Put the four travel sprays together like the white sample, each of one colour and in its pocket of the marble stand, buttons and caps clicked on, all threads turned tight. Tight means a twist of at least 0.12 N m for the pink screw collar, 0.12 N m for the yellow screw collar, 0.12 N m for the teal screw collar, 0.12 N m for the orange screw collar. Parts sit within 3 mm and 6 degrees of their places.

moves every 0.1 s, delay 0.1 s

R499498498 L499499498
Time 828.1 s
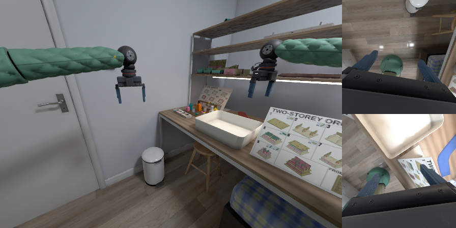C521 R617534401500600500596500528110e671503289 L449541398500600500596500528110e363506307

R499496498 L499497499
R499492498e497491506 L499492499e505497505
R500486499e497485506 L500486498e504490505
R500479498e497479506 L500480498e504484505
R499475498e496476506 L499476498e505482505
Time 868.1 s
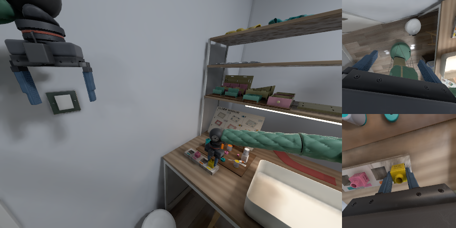C521 R568647399499600500563500423034e668566325 L433520321500600500596500528110e330500258

hold
R499499499500500500510
R499499499500500500509
hold
R500498499
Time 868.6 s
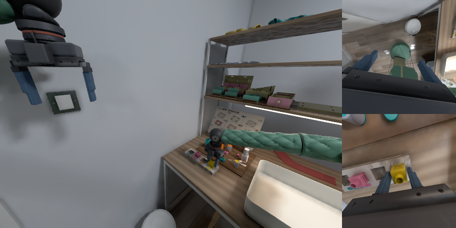C521 R568647399499600500563500422043e668566325 L433520321500600500596500528110e330500258

hold
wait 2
R499486499
R500472501500501500500
R502463512500505500500e496490507
R505461526500511499508e490489513
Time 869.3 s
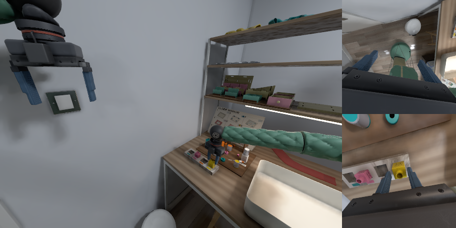C521 R569640400499600500562500422043e668565324 L433520321500600500596500528110e330500258

R507471542500517500500e484492521
R509482555500522500500e479495527
R510490560500523500500
R511492560500523499500
R512493561501524499500
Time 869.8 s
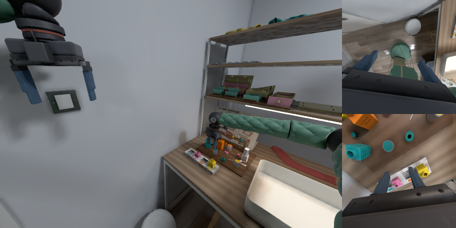C521 R573628426499600499531499405051e661560333 L433520322500600500596500528110e330500258

R511494559501525499500e469499532
R510496555501523499500e468499531
R508500548501519499500e469501528
R505508530501512500500
R502514512501505500500
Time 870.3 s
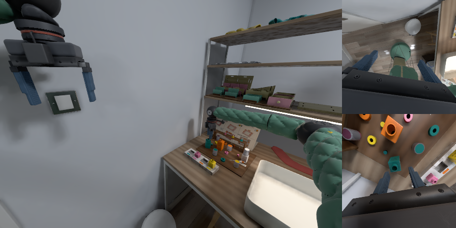C521 R579628455500600499492499400051e648560347 L433520321500600500596500528110e330500257

R501510500
R500503498
hold
hold
R499499499
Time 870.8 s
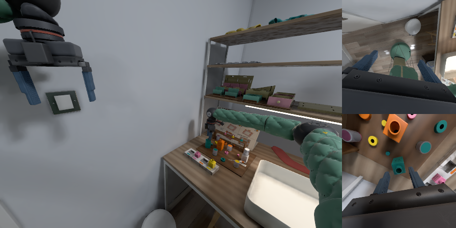C521 R579632456500600500490500400051e646562349 L433520321500600500596500528110e330500257

hold
hold
hold
hold
R500498498
R500498498
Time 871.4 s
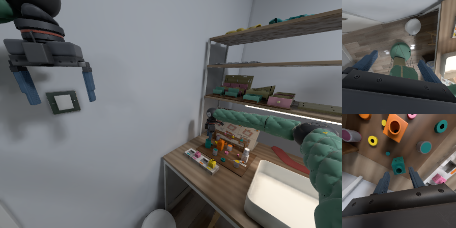C521 R579633456500600500490500400051e646562349 L433520321500600500596500528110e330500257

hold
hold
R499505499
R499513499500501500500
R499518499
R500517499
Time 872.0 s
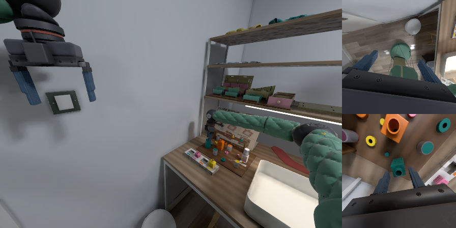C521 R579637456500600500490500401051e646563349 L433520321500600500596500528110e330500257

R500516498
R500513498e492505507
R499506499
hold
hold
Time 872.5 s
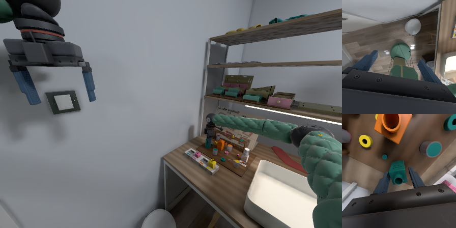C521 R579644456500600500489500401051e645565349 L433520321500600500596500528110e330500257

R500498499501500500481
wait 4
R499498499500500500494
hold
hold
hold
